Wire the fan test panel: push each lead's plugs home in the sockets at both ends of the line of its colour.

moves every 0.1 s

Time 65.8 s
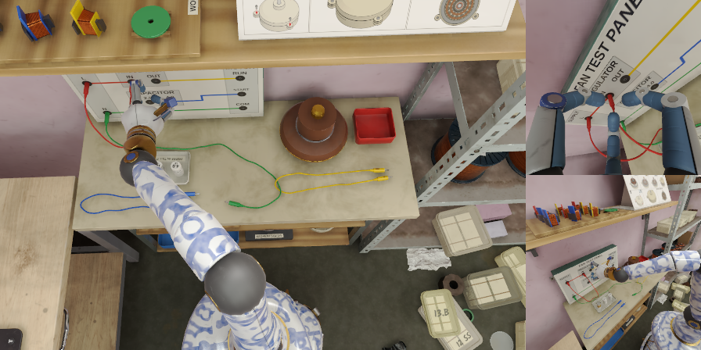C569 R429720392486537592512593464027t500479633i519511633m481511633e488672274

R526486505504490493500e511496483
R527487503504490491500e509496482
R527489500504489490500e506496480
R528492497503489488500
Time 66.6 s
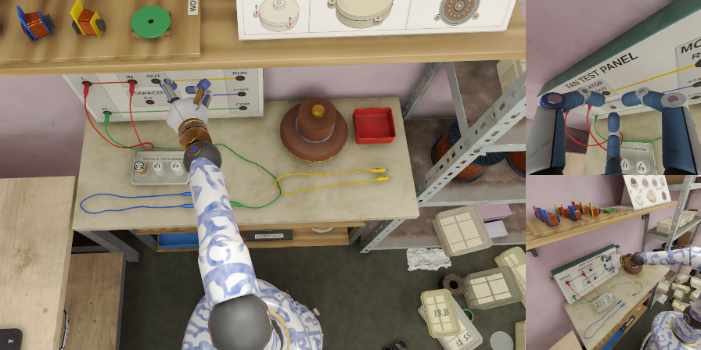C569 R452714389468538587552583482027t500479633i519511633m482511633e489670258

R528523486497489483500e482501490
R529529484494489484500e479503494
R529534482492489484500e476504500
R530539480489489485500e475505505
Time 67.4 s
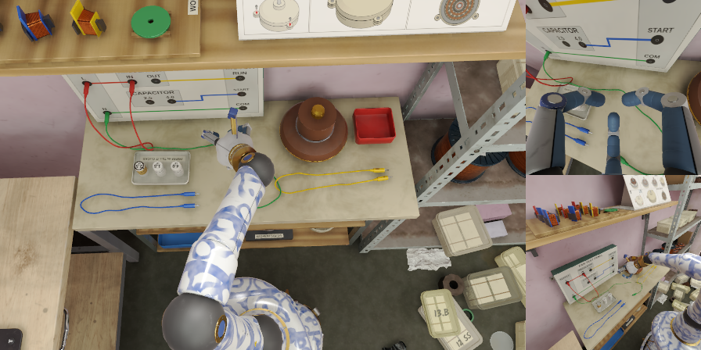C569 R475744372465570562584552488027t500479633i519511633m482511633e471673261

R528540469483493496500e484509525
R526537468483494498500e488509527
R523534468484495500500e491508528
R521530468485496502500e494508528
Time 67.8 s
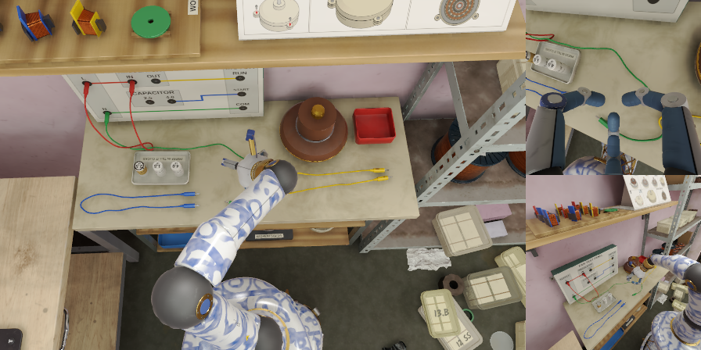C569 R486761358462583541587547485027t500479633i519511633m482511633e466676271

R517524470486496504500e497508527
R514520472487497505500e499509525
R511516475488498505500e501508522
R509513478490499505500e502506519
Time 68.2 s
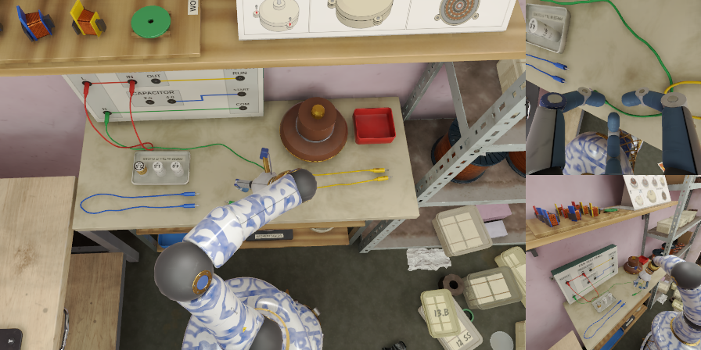C569 R491770345455586524584550480027t500479633i519511633m482511633e466680281

R507510481492499504500e502505517
R505507486494499504500e502504513
R503505490496499503500e502504510
R502503494
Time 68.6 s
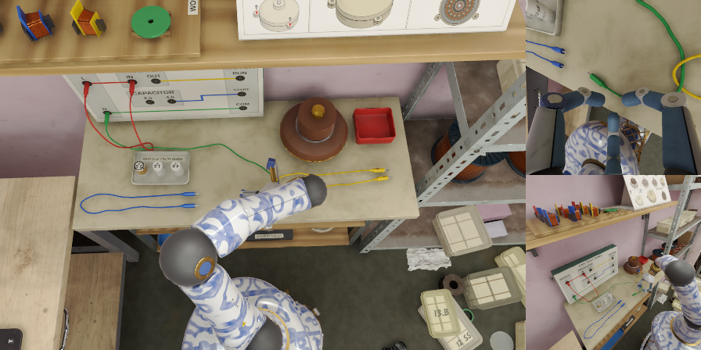C569 R493773339450585516582552477027t500479633i519511633m482511633e467681287

R501501497499500501500
hold
hold
hold
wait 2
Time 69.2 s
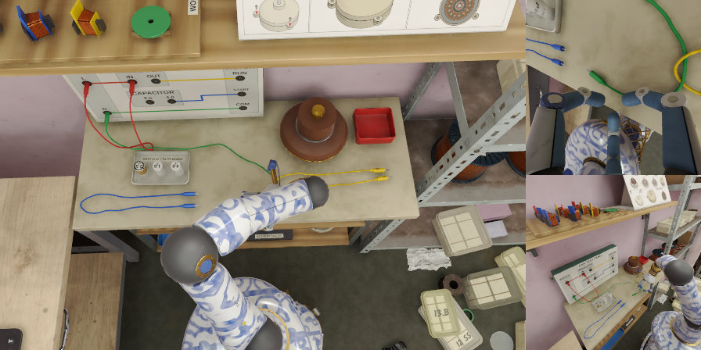C569 R494774338449585515581553476027t500479633i519511633m482511633e467682287

hold
R491500503
R481501506500499500500
R471505508
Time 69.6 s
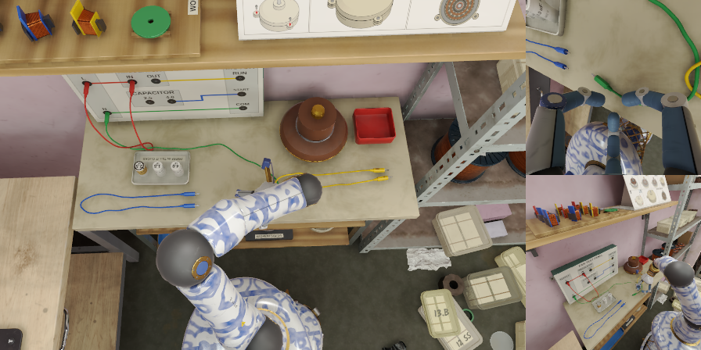C569 R489774340449585515582553477027t500479633i519511633m482511633e465682286

R468509509500499500500
R475514506
R485516503500499500500
R494514502
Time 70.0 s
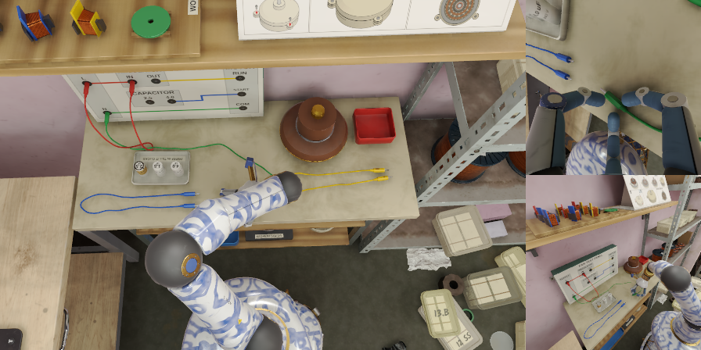C569 R479780342449585514582553478027t500479633i519511633m482511633e460684286

R498510501500500500500
R499505500
R499504500
Ri500503501
hold
Ri500504502m499503502
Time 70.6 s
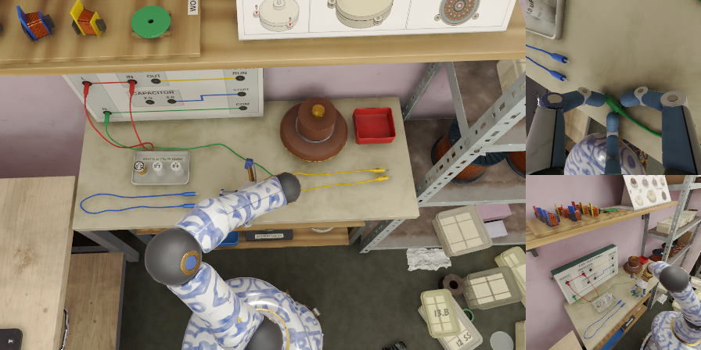C569 R479781342450585514582552478025t500479633i519508631m482509632e460685287

hold
Ri500505502
Rm499504503
Rt500503500i498503502m502502502
Rt500509500i493499501m507498501
Rt500504500i496500501m503500501
Rt500502498i496500498m504499498
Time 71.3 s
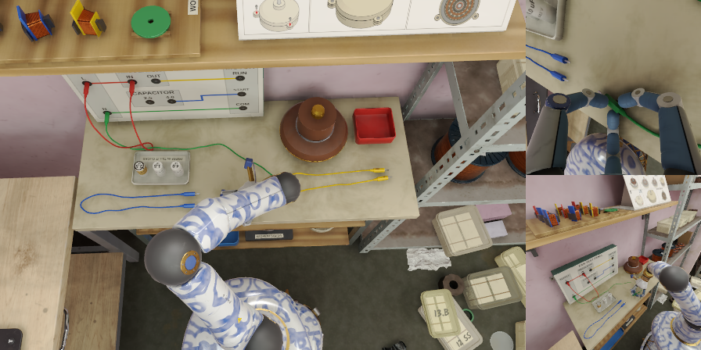C569 R479781343449585514582553478017t500483633i515507632m486508632e459685287

Rt500502498i497500498
Rt500503498i496499498m503499498
hold
hold
Rt500501501i498501500
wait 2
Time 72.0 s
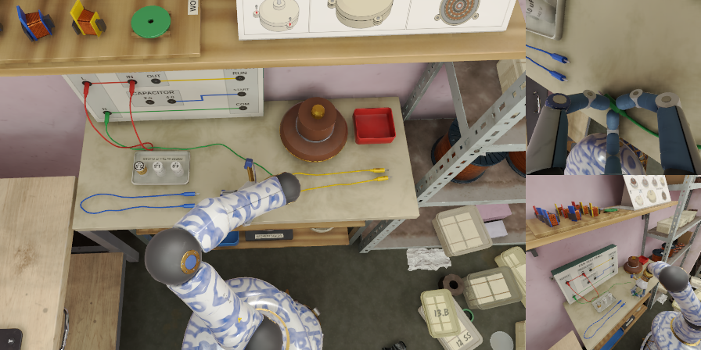C569 R479781342449585514582553478013t500486630i513506630m487507630e460685288

R500489502
R501477504500501500500
R502470509500506502500t500502500i497499499m504499499
R503471513499512504500i496498498m505498498
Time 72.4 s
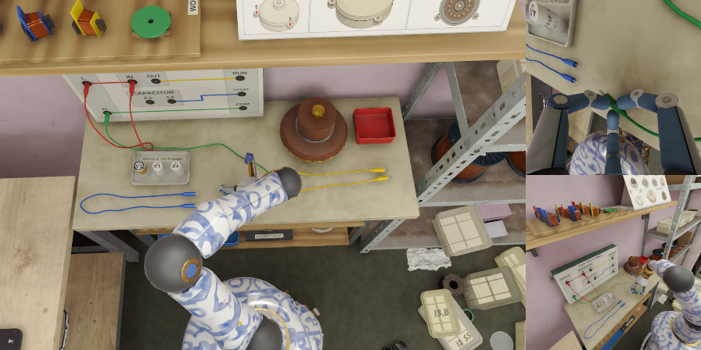C569 R480774344449585516581553475012t500486631i513506631m487507631e460683284

R503478515498516505500t500503499i495498498e499498495
R502484514499517505500t500503499i494498497m506497497e496500497
R502489513499518505500t500503498i493498496m507497496
R503491514500518505500i492497495m508497495
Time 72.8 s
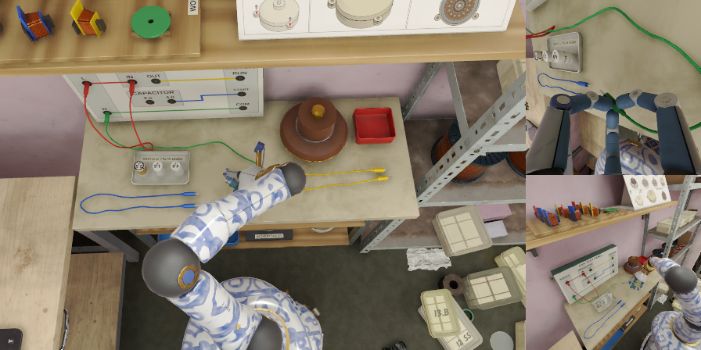C569 R481766351448581526568558456009t500490630i513505631m488506631e460682282

R503493515500518505500t500502499i491497495m509497495
R503494515500518506500i491497494m510497494
R503495515501518506500i490498493m510496493
R503496516501518505500i489498493m511496493
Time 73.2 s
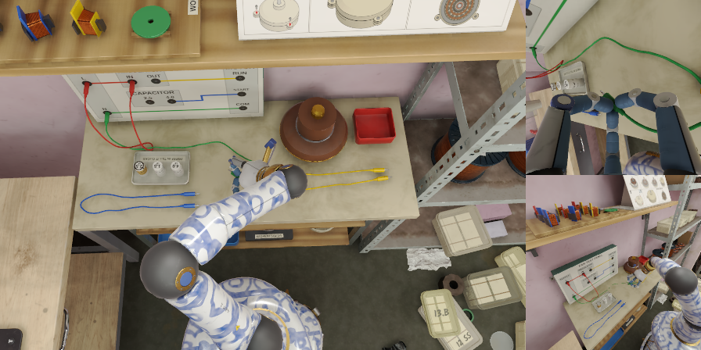C569 R482763357450577540550563440008t500491629i513504631m488505631e459683281

R502498517501518505500e491505500
R502499517502518505500i489499493e490506501
R503500517502518505500m511497492e490505500
R503501517502518505500t500501501e491505499
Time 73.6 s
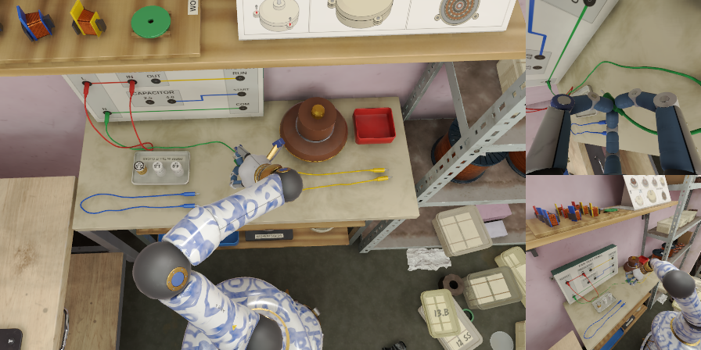C569 R483762365456573553528567431008t500491629i513504631m488505632e455685281

R502502517503518505500e490506499
R501503517503518504500t500500501i488499493e488507498
R501504516503518504500e486508498
R501504517504518504500i488500493e486510498
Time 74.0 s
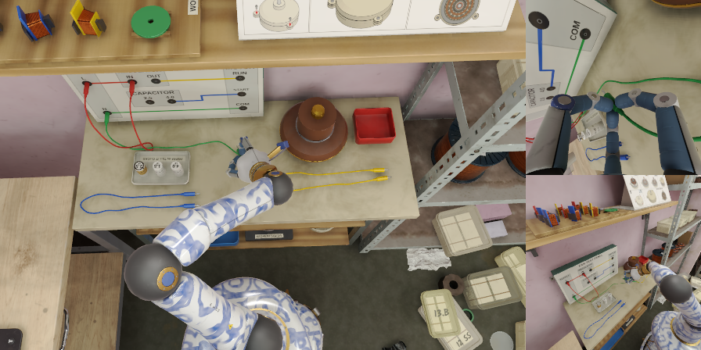C569 R484763371465568564508570429008t500491630i513504631m488505632e450687281

R501504517504518504500e484511498
R500505519504517504500m512497491
R500508528504514503500
R500510536503511502500
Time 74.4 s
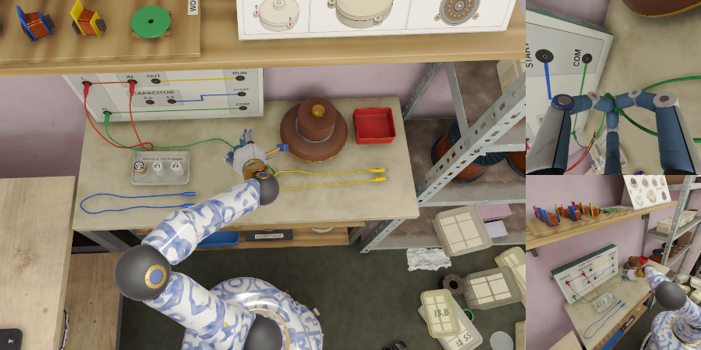C569 R485765382479562575485574435008t500491630i513504631m488506632e445692283

R501510537
R500508532501502500500
R500505524i487501493e498514519
R499503516t500500501
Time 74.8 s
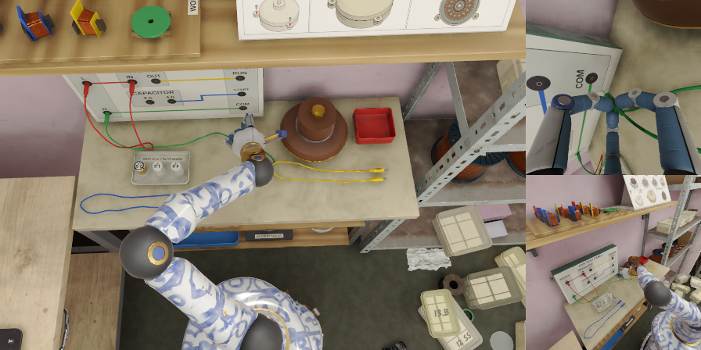C569 R485769395483561577480575436008t500491630i513504631m488506632e444699292

R499502507
Ri487500492
R500500500
Ri487500492
hold
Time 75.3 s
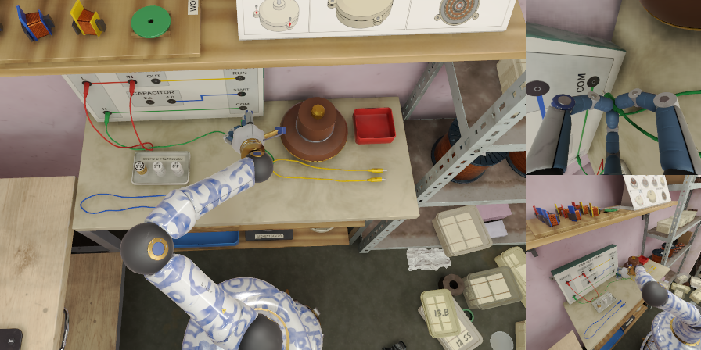C569 R485770397483561577481575437008t500490630i513504631m488506632e444700294

Rt500499500i487501492m513497490
hold
Rm512497491
Rt500503498i490497494m510496494
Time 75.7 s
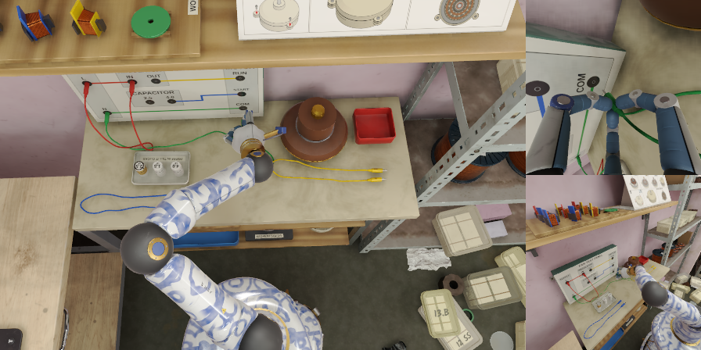C569 R485770397483561577481575437009t500489630i512506631m488506631e444700294

Rt500504497i492495494m509496494
hold
Rt500503498
hold
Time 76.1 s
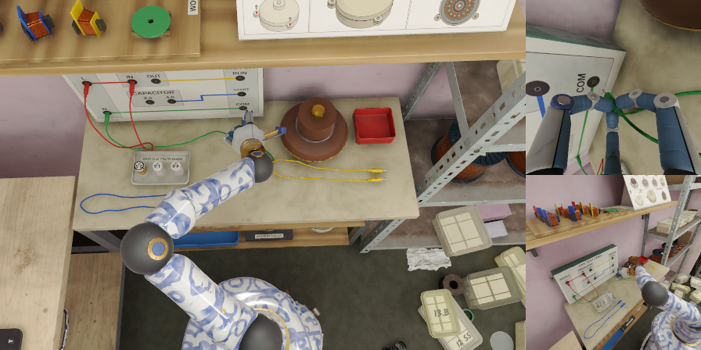C569 R485770397483561577481575437008t500491629i512505631m488505631e444700294

R500499504t500502500
R499498508
R499498510i491495493m510497493
R499498510
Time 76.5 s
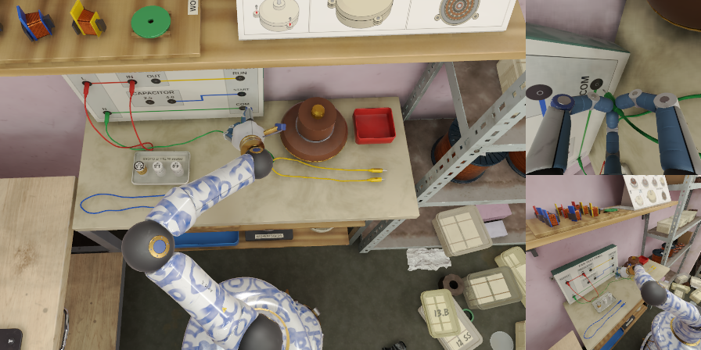C569 R485769400483561577481575437008t500491629i512505631m488505631e444701295

R499499508
R499500507
R500500506i490497493
R501499506i490498493m509495493
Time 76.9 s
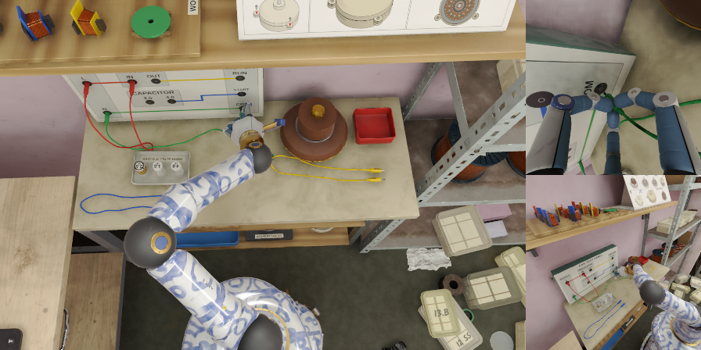C569 R484769403483561577481575436007t500491629i513502631m489506631e445702297

R502498506t500501500i489500494
R502499506
R501499506t500501499i491502496m508495494
R500500506t500503499i490501497m510493494
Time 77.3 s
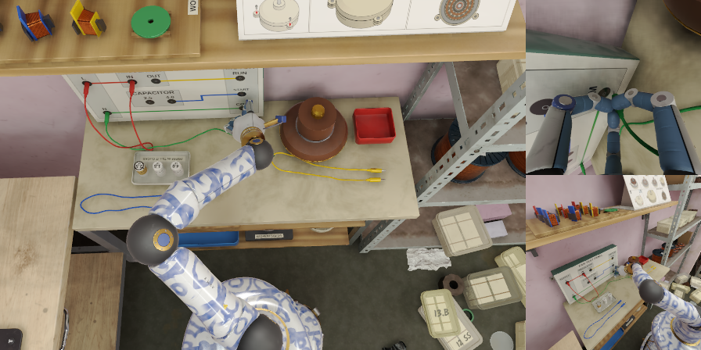C569 R485768405482561577481575436001t500492629i509501628m492505629e446702299

Rt500503499
Rt500504499m507496496
Rt500497503i502504504m498502503
Rt500500501i498501501m502499500
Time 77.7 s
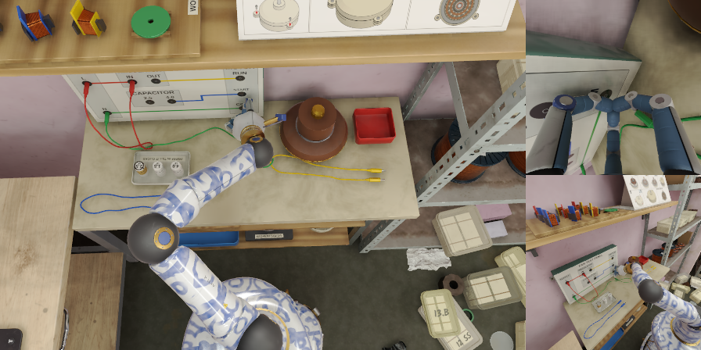C569 R485769406483561577481575436000t500492630i507503630m492504630e446702299

Rt500498502i501502503m499501502
Rt500497501i502502501m498501501
R500500499t500492501i507505501m492504501
R500500498t500489501i510506501m490506501
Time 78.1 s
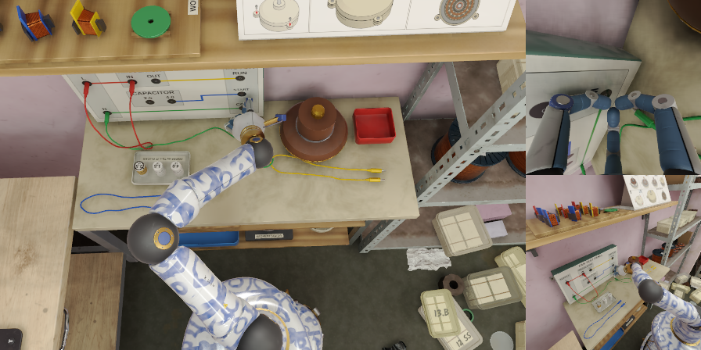C569 R485769406483561577481575436011t500486632i511507632m488507632e446702299

R501498491499499499500t500491500
R501495483498499499500t500493501
R501492476495496496500t500497500
R501491472492493492500t500499500
